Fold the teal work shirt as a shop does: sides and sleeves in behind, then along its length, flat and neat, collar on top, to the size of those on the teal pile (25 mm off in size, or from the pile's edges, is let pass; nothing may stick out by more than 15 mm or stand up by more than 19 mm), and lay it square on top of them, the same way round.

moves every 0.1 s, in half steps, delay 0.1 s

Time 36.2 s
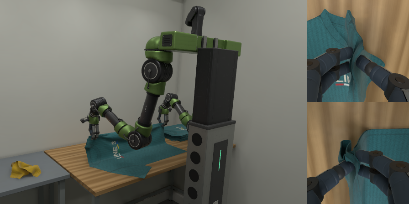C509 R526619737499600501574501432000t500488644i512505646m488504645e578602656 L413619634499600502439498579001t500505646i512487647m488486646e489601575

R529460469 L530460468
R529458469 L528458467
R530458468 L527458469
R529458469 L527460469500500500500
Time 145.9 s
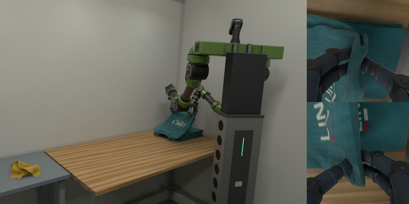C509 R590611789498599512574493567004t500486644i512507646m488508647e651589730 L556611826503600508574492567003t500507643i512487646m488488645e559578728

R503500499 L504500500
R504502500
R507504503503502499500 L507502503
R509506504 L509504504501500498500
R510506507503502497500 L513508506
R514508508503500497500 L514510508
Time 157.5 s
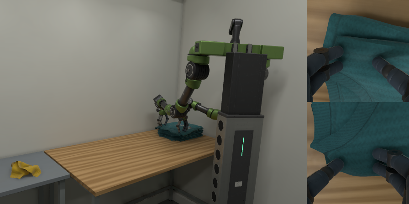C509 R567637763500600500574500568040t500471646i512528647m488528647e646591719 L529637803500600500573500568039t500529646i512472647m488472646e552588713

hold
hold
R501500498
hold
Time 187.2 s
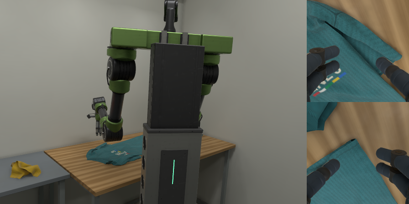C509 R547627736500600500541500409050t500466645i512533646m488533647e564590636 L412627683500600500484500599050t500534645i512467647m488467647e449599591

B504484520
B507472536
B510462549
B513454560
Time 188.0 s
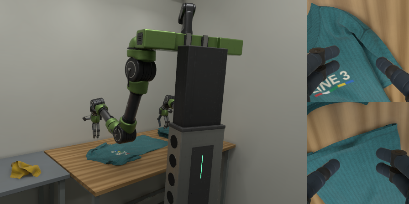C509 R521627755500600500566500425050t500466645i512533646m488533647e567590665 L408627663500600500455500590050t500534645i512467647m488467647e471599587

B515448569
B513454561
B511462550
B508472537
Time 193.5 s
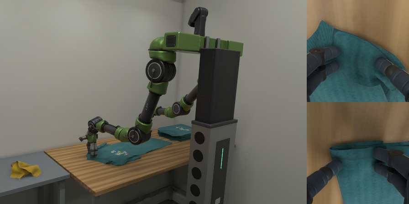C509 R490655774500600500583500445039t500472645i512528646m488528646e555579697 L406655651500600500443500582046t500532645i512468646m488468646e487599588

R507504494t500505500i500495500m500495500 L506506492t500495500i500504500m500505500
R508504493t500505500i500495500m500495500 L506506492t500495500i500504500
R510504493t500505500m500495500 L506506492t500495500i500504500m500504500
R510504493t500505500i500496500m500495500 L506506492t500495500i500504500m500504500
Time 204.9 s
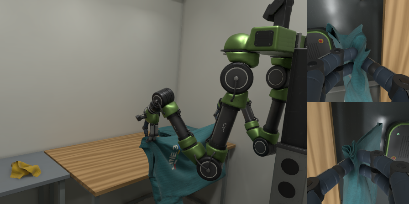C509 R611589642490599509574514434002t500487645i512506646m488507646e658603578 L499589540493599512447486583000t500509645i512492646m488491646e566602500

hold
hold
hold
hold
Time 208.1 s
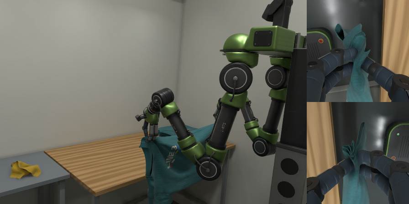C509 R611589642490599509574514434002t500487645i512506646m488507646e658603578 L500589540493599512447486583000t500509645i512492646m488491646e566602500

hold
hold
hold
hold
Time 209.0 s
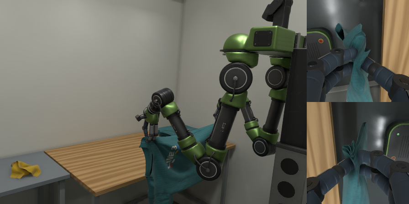C509 R611589642490599509574514434002t500487645i512506646m488507646e658603578 L499589540493599512447486583000t500509645i512492646m488491646e565602500

B521500500
B529500500
B536500500
B543500500
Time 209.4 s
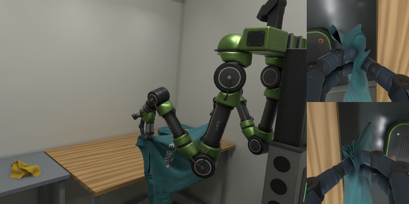C509 R603589650490599509574514434002t500487645i512506646m488507646e650603587 L492589549493599512447486583000t500509645i512492646m488491646e558602509

B549500500
B554500500
B558501500
B560501500
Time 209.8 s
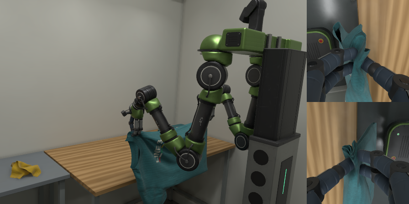C509 R588589667490599509574514434002t500487645i512506646m488507646e635603603 L477589565493599512447486583000t500509645i512492646m488491646e543602525

B562500501
B562500501
B562500500
B559500500
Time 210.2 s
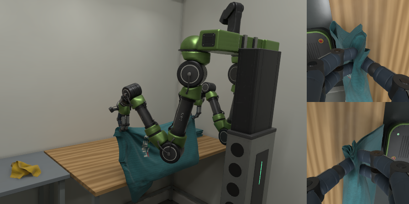C509 R570589686490599509574514434002t500487645i512506646m488507646e617603622 L459589584493599512446486583000t500509645i512492646m488491646e525602544

B556500500
B552501500
B546501500
B540500500
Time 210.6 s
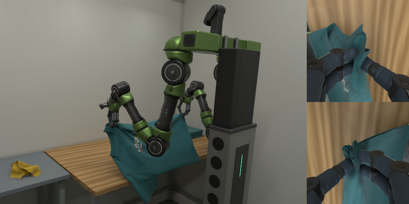C509 R555589703490599509574514434002t500487645i512506646m488507646e602603638 L443589601493599511446486583000t500509645i512492646m488491646e510602560

B533500500
B525500500
B516500500
B508500500
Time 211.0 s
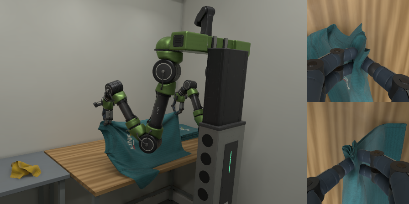C509 R547590711490599509574513434002t500487645i512506646m488507646e594603647 L436589609493599511446487583000t500509645i512492646m488491646e502602568

hold
hold
hold
hold
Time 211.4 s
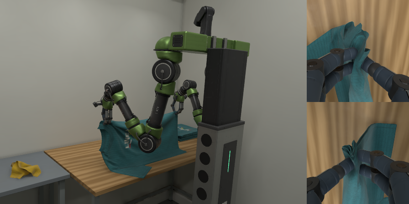C509 R547589710490599509574514434002t500487645i512506646m488507646e594603647 L436589608493599512446486583000t500509645i512492646m488491646e502602569

hold
hold
hold
hold
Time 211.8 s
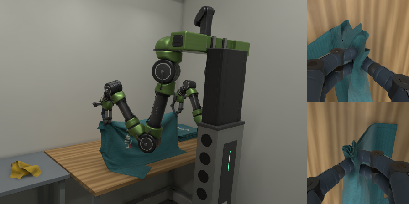C509 R547589711490599509574514434002t500487645i512506646m488507646e594603647 L435589609493599512446486583000t500509645i512492646m488491646e502602569

hold
hold
hold
hold
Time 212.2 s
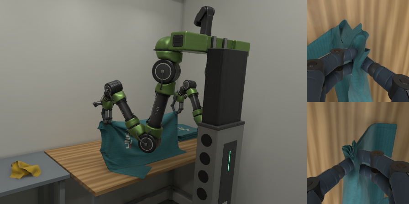C509 R547589711490599509574514434002t500487645i512506646m488507646e594603647 L436589609493599512446486583000t500509645i512492646m488491646e502602569

hold
hold
hold
hold
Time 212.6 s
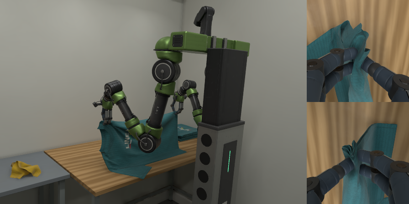C509 R547589711490599509574514434002t500487645i512506646m488507646e594603647 L436589609493599512446486583000t500509645i512492646m488491646e502602569

hold
hold
hold
hold
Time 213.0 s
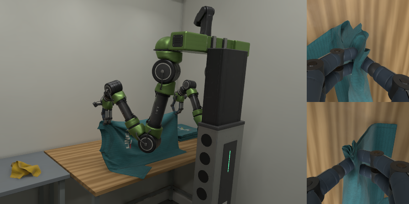C509 R547589711490599509574514434002t500487645i512506646m488507646e594603647 L436589609493599512446486583000t500509645i512492646m488491646e502602569

hold
hold
hold
hold
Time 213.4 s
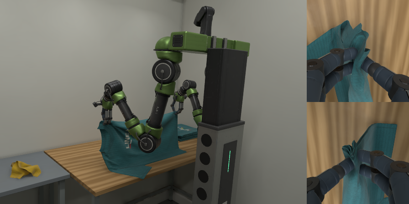C509 R547589711490599509574514434002t500487645i512506646m488507646e594603647 L436589609493599512446486583000t500509645i512492646m488491646e502602569

hold
hold
hold
hold
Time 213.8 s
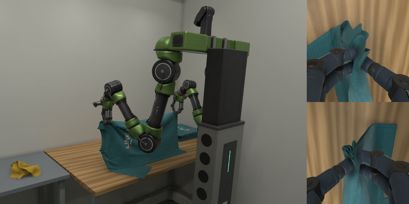C509 R547589711490599509574514434002t500487645i512506646m488507646e594603647 L436589609493599512446486583000t500509645i512492646m488491646e502602569

hold
hold
R501502498 L500502500
R500504500 L497504501
R498510504 L495508502
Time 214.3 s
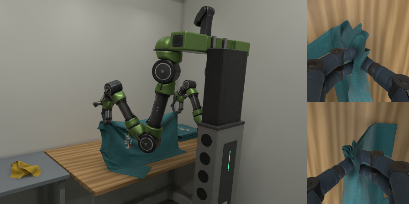C509 R547590711490599509574514434002t500487645i512506646m488507646e594603647 L436589609493599512446486583000t500509645i512492646m488491646e502602569

R496512505 L491512505
R494518508 L490518507
R491522509 L487522509
R491526511 L483526512
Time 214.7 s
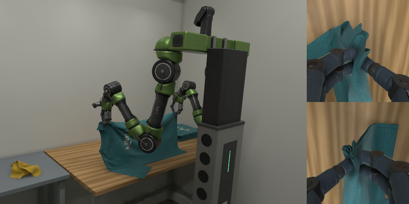C509 R546592712490599509574514434002t500487645i512506646m488507646e595603646 L434592610493599512446486583000t500509645i512492646m488491646e503602569

R488528512 L480528515
R484532515 L476534518
R483536519 L474536519
R479540521 L471540524
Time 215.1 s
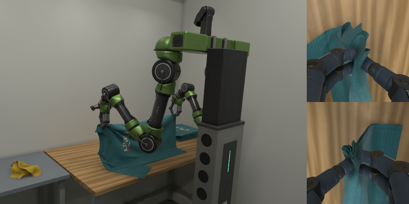C509 R544596714490599509574513434002t500487645i512506646m488507646e595603645 L431596613493599512446486583000t500509645i512492646m488491646e503602569

R478544523 L470542528
R478544525 L468544532
R477544527500502500500 L467544533500502500500
R476544529 L467544533
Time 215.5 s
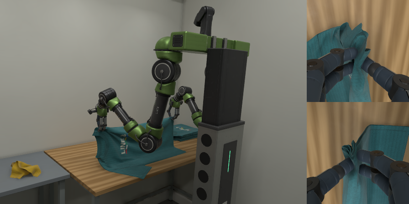C509 R540603718490599509574513434002t500487645i512506646m488507646e595603644 L426603617493599511446487583000t500509645i512492646m488491646e503602570

R473542530 L465542533498500499500
R473542530498500499500 L465542534
R473542531 L464542536
R473542531 L466542537
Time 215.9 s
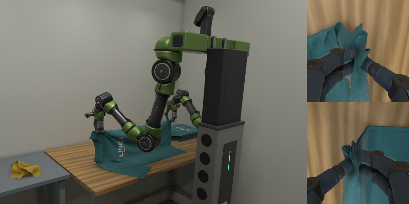C509 R536610723491599508574512434002t500487645i512506646m488507646e594603646 L420610623494599510447488584000t500509645i512492646m488491646e500601571

R473542531 L466540537
R471540531 L466540537500500500500
R471540531501502498500 L466540537
R471540531 L463540538498500499500
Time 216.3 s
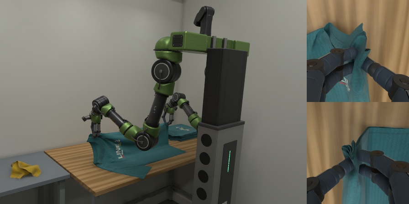C509 R531617728491599508574512434002t500487645i512506646m488507646e592603649 L415617629494599510446488584000t500509645i512492646m488491646e497600574

R473540531 L463540538
R473540531498500499500 L465540539
R473542531 L465538539
R473542531 L466540537499500502500
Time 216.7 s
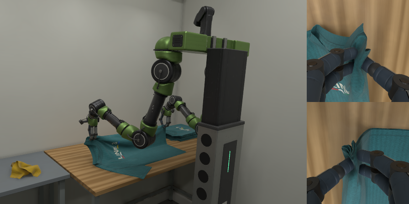C509 R527623733492599507574511433002t500487645i512506646m488507646e590602652 L409623635495599509446490584000t500509645i512492646m488491646e492599577

R473540531 L466540537
R473540531501500498500 L466540537498500499500
R471540531 L466540537
R471540531499502497500 L466540537498500499500
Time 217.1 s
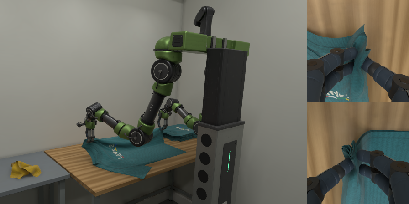C509 R522630738493600506574510434002t500487645i512506646m488507646e587601656 L403630641495600508447490584000t500509645i512492646m488491646e488597580

R471540531 L466540537
R473540531 L465540539
R473540531498500499500 L465538539498500499500
R473540531 L465538539
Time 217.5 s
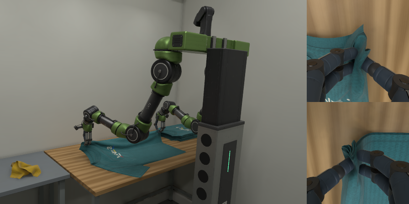C509 R517636743494600506574508433002t500487645i512506646m488507646e583599660 L398637647496600507446492584000t500509645i512492646m488491646e483594585

R473540531498500499500 L466538537498500499500
R473540531 L466540537
R473540531 L466538537
R473536530500502500500 L466536535498500499500
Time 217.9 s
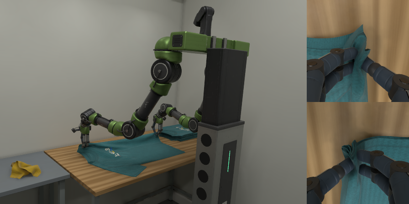C509 R513643748495600504574507433002t500487645i512506646m488507646e580597665 L392643653497600506446493584000t500509645i512492646m488491646e476590589

R475534526 L469534534
R478530525499500497500 L473530531
R479528521 L477528527
R482524520 L478524523
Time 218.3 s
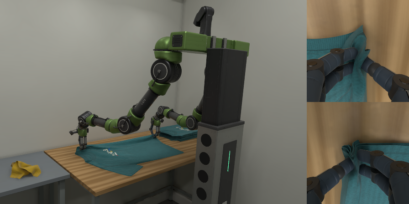C509 R509648753496600504574506433002t500487645i512506646m488507646e576595669 L387649659497600505446494584000t500509645i512492646m488491646e470584594

R484522517 L480520520
R487518514 L484516517500500500500
R491514511500502500500 L487512514
R491510509 L491510509
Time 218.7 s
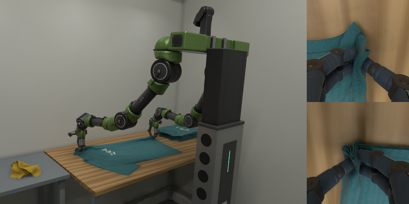C509 R506652755496600504574505433002t500487645i512506646m488507646e573593672 L384652662497600505447494584000t500509645i512492646m488491646e466579598

R495508506 L494506508
hold
L499500502
hold
